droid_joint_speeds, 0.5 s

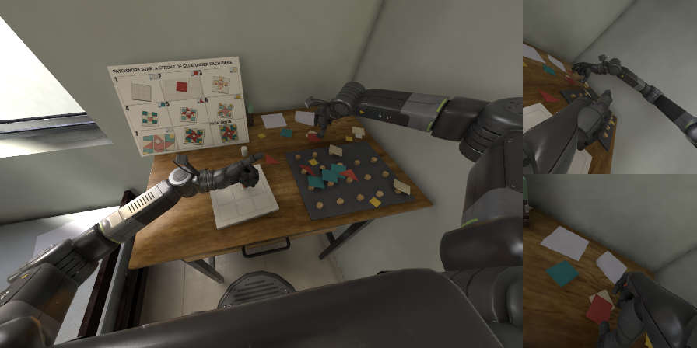R joints 95 53 -108 84 -115 50 -122, 596 -337 1016, 1 6 -100, 98 -21 0, 34, tips 16 13 110, 15 81 111, 6 44 74, -10 40 66, -22 39 59. L joints 41 34 -62 101 142 -41 -3, 324 -65 1091, -70 -72 -1, -71 69 -9, 0, tips 54 -100 78, 23 -47 56, 6 -38 56, -12 -36 53, -29 -43 65. Torso joints 388. Base. Head -10 52. Camera 67 -15 1473, 60 -11 -79, -17 -98 0

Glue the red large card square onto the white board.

[-0.04, -0.03, -0.07, -0.03, -0.05, -0.09, 0.07, 0.64, 0.000, 0.000, 0.000, 0.000, 0.000, 0.000, 0.000, 0.000, 0.000, 0.000, 0.000, 0.000, 0.000, 0.000, 0.000, 0.00, 0.00, 0.00, -0.01, 0.00, -0.01, 0.00, 1.00, 0.000, 0.000, 0.000, 0.000, 0.000, 0.000, 0.000, 0.000, 0.000, 0.000, 0.000, 0.000, 0.000, 0.000, 0.000, 0.001, 0.000, 0.000, 0.000, 0.00, 0.00]
